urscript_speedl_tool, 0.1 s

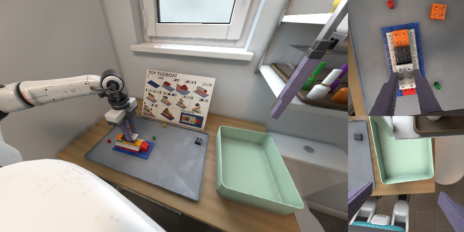R 281 153 161, 0 100 0, 85 0 -52, 128. L -195 412 354, 0 100 0, 28 0 96, 31. Base. Head 31 40. Camera 512, 0 64 77, 100 0 0

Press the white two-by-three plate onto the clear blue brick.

speedl(in_tool([0.000, 0.000, 0.000, 0.00, 0.00, 0.00]), a=5) # right
rq_move(0) # right
speedl(in_tool([0.000, -0.001, 0.027, 0.00, 0.00, 0.00]), a=5) # left
rq_move(218) # left
set_base([0.000, 0.000, 0.00])
set_head([0.00, 0.00])
